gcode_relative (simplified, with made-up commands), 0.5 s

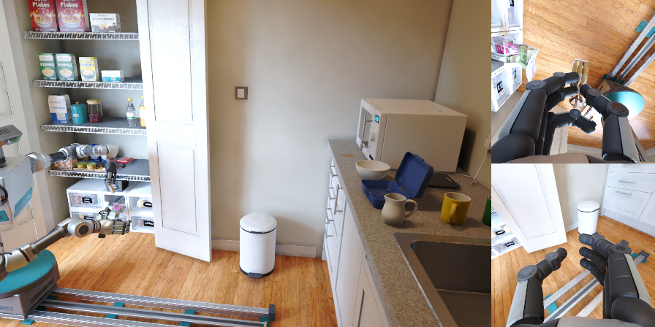R 684 -311 628, 76 56 -31, 59 -81 -1, 19, tips 0 -19 145, 23 18 146, 0 17 146, -23 18 147. L 521 379 599, -12 1 -99, -6 -100 -1, 2, tips 0 20 145, 23 -1 142, 0 -1 141, -23 22 98. Base. Camera 915 -1962 1493, 21 92 -32, 98 -22 1

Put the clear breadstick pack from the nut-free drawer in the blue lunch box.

T1 G91 G1 X0.0 Y0.0 Z0.0 A0.0 B0.0 C0.0 S19.5
T2 G91 G1 X62.5 Y-93.4 Z28.5 A5.2 B-10.2 C6.8 S0.4
